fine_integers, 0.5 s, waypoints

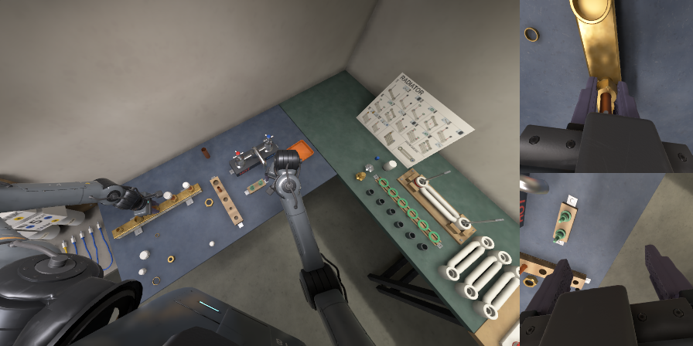R 462 33 231, 0 0 -100, 0 -100 0, 94. L 168 546 77, 0 0 -100, 81 58 0, 24. Base. Head 22 69. Camera 212 21 944, 34 14 -93, 37 -93 0
46220,3275,23144,-31414,6,-4,9400,16771,54607,7742,14348,27944,17,2433,0,0,0,3824,11992

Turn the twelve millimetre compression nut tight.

46202,3288,23159,-31415,5,-2,9400,16776,54610,7749,14170,28035,16,3684,1,4,-3,3845,11991
